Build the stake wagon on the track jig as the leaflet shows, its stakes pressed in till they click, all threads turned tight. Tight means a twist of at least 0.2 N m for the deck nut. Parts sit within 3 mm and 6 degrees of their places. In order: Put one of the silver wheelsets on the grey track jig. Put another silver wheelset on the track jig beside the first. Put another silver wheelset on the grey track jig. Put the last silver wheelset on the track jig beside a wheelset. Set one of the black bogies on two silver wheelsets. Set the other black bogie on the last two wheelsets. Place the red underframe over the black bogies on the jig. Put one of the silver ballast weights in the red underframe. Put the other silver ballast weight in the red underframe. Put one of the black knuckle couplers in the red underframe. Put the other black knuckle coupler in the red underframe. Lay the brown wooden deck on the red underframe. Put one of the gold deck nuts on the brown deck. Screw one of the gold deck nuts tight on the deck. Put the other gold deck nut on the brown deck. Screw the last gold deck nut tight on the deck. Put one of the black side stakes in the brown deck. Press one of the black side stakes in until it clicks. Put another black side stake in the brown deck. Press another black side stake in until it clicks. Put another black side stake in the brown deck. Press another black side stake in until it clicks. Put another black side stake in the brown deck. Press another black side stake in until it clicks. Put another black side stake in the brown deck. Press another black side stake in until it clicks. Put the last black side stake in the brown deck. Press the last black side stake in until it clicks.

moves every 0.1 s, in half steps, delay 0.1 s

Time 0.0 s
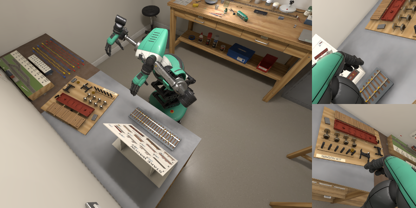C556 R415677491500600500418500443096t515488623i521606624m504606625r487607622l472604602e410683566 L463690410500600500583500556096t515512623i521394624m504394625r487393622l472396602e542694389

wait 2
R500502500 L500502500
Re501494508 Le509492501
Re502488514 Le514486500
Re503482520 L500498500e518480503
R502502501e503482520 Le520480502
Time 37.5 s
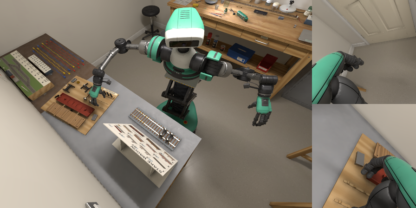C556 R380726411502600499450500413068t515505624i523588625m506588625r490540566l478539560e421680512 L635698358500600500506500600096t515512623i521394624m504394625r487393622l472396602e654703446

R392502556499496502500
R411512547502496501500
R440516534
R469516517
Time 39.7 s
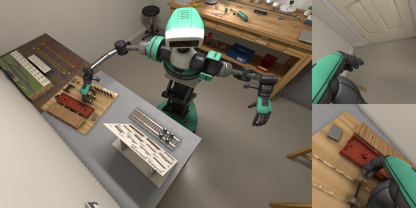C556 R358734422502600498453499412068t515505624i523588625m506588625r490540566l478539560e420682510 L635698358500600500506500600096t515512623i521394624m504394625r487393622l472396602e654703446

hold
hold
Rt500503500i500497500m500497500
Rt500505500i500495500m500495500
Ri500495500m500495500
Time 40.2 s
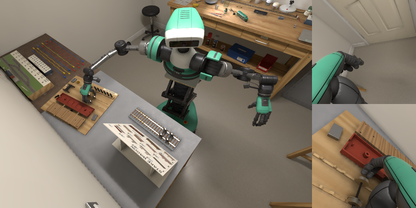C556 R358735422501600498453499412065t515507624i523586625m506587625r490540566l478539560e420683510 L635698358500600500506500600096t515512623i521394624m504394625r487393622l472396602e654703446

Rt500504500i500495500m500495500
Rt500504500i500495500m500495500
Rt500504500i500495500m500495500
Rt500499500i500495500m500495500
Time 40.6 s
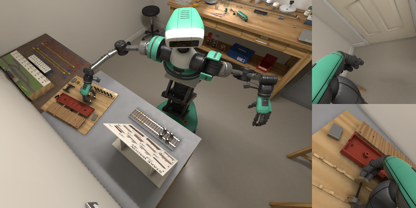C556 R358735422501600498453499412054t515511624i523580625m506580625r490540566l478539560e420683510 L635698358500600500506500600096t515512623i521394624m504394625r487393622l472396602e654703446

Rt500506500i500498500m500498500
Rt501513499i500496500m500496499r500500497l501501498
Rt501520498i499493499m500493498
R502496501t501518498r500500497l501501497
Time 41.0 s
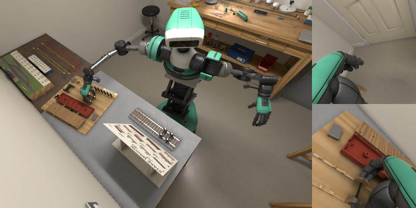C556 R358735422501600498453499412052t515512625i524579626m506579626r490540565l479539559e420683510 L635699358500600500506500600096t515512623i521394624m504394625r487393622l472396602e654703446

R503484500t501519498i499490499m500490498r500500497
R508470496t501518497l500500498
R533458484r500500497l500500498
R564458472500502500500l500500498
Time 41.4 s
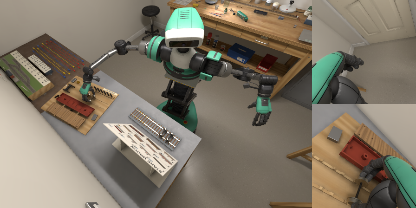C556 R359731422501600498453499412051t515513625i523579626m506579625r490540561l479540556e420682511 L635698358500600500506500600096t515512623i521394624m504394625r487393622l472396602e654703446

R594468461502504501500r500501497l500501498
R611482453500506500500
R620492450500506500500r500501498l500501498
R622498448500506500500
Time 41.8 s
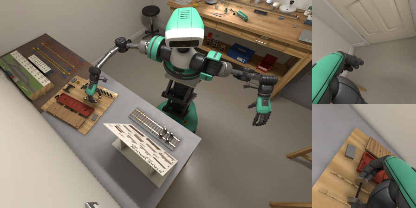C556 R375726415501600499450499413051t515513624i523579626m506579625r490541558l479541553e421679514 L635698358500600500506500600096t515512623i521394624m504394625r487393622l472396602e654703446

R619498449501506498500e494506484
R619498449500506497500r499501499l500501499
R620496447498506499500
R622500448500506500500
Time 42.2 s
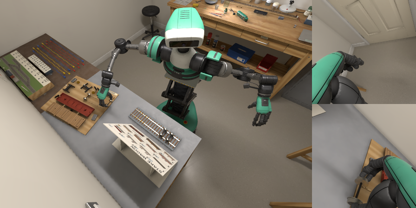C556 R401725404501600499446500416051t515513624i523578626m506579625r490542556l478542551e421680512 L635698358500600500506500600096t515512623i521394624m504394625r487393622l472396602e654703445

R619500449500506500500
R619498449500506497500
R619498449500506497500
R620498447500506500500e503540402
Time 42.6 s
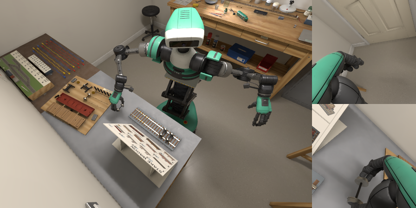C556 R425725394501600499443500418051t515513624i523578626m506579625r490542556l478542551e419687500 L635698358500600500506500600096t515512623i521394624m504394625r487393622l472396602e654703445

R622500448500506500500e509536396
R622498448500504500500e518534391
R620500450501504498500e529532386
R615500451501506498500e538528387
